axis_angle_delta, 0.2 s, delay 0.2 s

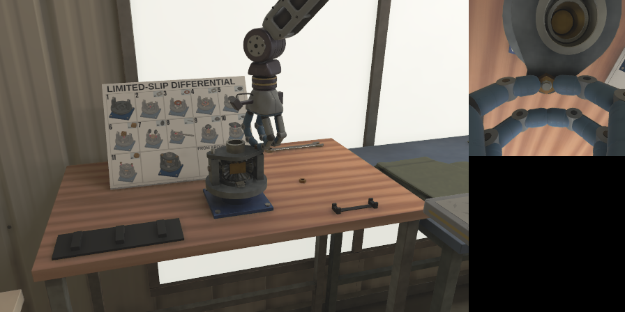R 672 413 139, 0 0 -100, 95 31 0, 11, tips 19 -13 131, 18 14 131, -18 5 129, -18 -5 129. Base. Camera -239 705 496, 90 -21 -37, -24 -97 -2

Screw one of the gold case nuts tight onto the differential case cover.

position: -0.7 -0.1 -0.1; rotation: 0.00 0.00 -1.00 22.0; gripper: 0.0; thumb: 0.0 1.8 -1.2; index: 0.0 -2.6 -1.9; middle: 0.0 -2.2 -1.8; ring: 0.0 2.3 -1.8
base: 0.0 0.0 0.0
